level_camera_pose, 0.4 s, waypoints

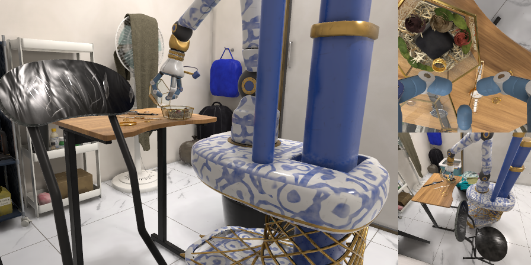R -122 110 1105, -24 97 1, -63 -15 -76, 32, tips 0 -24 132, 21 12 132, -21 12 132. Base. Camera 875, 0 21 98, 100 -2 0
R469528526476597501437485424032t500500500i500500500m500500500 B500500500

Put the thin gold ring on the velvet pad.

R460534507497600499419497442032
